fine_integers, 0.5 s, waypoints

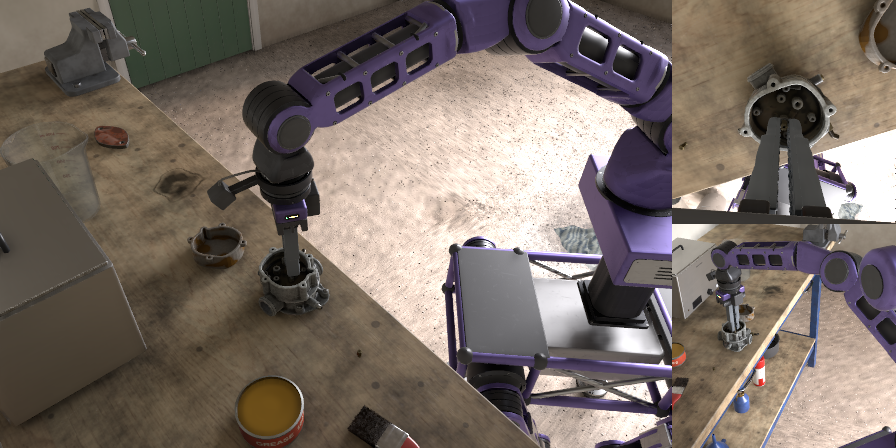R 607 286 966, 0 -1 -100, 33 -94 1, 7. Camera 490 824 1548, 7 -73 -68, -100 -10 0
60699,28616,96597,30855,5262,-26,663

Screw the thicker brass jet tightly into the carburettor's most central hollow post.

60529,28873,96492,29912,-9282,109,0
